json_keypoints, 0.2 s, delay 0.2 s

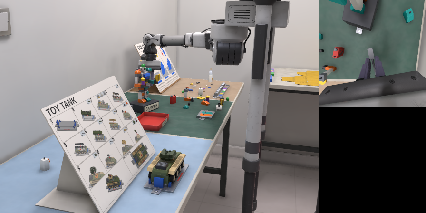R 703 -378 88, -4 20 -98, 97 23 0, 13. Base. Camera 5 1373 520, 33 -90 -28, -94 -34 1
{"arm": {"points": [708.0, -402.7, 205.1, 686.6, -382.3, 87.6, 719.0, -374.7, 87.8]}, "base": [0.0, 0.0, 0.000]}

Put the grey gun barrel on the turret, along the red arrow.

{"arm": {"points": [741.8, -326.2, 294.0, 723.0, -304.2, 176.6, 751.1, -298.1, 176.8]}}
